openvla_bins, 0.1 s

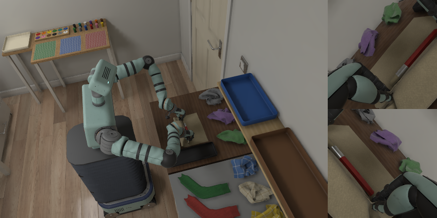R 162 197 1754, 8 64 76, 95 -28 13, 0, tips 13 33 105, 20 39 105, 5 40 106. L 120 70 1866, 9 64 76, -98 18 -3, 0, tips 11 -34 106, 15 -43 106, 4 -39 106. Base. Camera 2262, -9 -64 -76

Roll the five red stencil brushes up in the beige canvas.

128 127 126 126 127 129 0 128 128 128 128 128 128 128 128 128 127 126 125 128 126 130 0 128 128 128 128 128 128 128 128 128 128 128 128
